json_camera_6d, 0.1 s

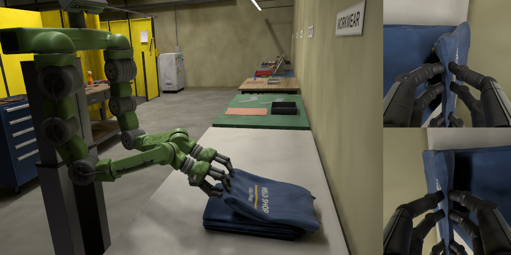R 125 224 1050, 86 51 2, -48 79 37, 1, tips 18 -9 146, 18 8 145, -18 8 146, -18 -10 148. L 155 190 1163, 82 56 -13, 48 -79 -37, 1, tips 20 7 145, 18 -9 144, -18 -7 147, -18 10 148. Base. Camera 1448, -5 -96 -28
{"right": {"position": [0.125, 0.224, 1.050], "rotation": [-0.178, 0.325, -0.929, -0.482, 0.794, 0.370], "gripper": 0.001, "thumb": [0.018, -0.009, 0.146], "index": [0.018, 0.008, 0.145], "middle": [-0.018, 0.008, 0.146], "ring": [-0.018, -0.010, 0.148]}, "left": {"position": [0.155, 0.190, 1.163], "rotation": [0.310, -0.242, 0.919, 0.480, -0.795, -0.371], "gripper": 0.001, "thumb": [0.020, 0.007, 0.145], "index": [0.018, -0.009, 0.144], "middle": [-0.018, -0.007, 0.147], "ring": [-0.018, 0.010, 0.148]}, "base": [0.000, 0.000, 0.000]}

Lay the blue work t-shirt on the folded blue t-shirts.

{"right": {"position": [0.109, 0.238, 1.060], "rotation": [-0.178, 0.333, -0.926, -0.494, 0.784, 0.377], "gripper": 0.000, "thumb": [0.018, 0.013, 0.133], "index": [0.018, -0.023, 0.126], "middle": [-0.018, -0.027, 0.123], "ring": [-0.018, 0.027, 0.123]}, "left": {"position": [0.139, 0.204, 1.172], "rotation": [0.309, -0.241, 0.920, 0.489, -0.789, -0.371], "gripper": 0.000, "thumb": [0.019, -0.014, 0.132], "index": [0.018, 0.020, 0.127], "middle": [-0.018, 0.029, 0.123], "ring": [-0.018, -0.029, 0.123]}, "base": [0.000, 0.000, 0.000]}
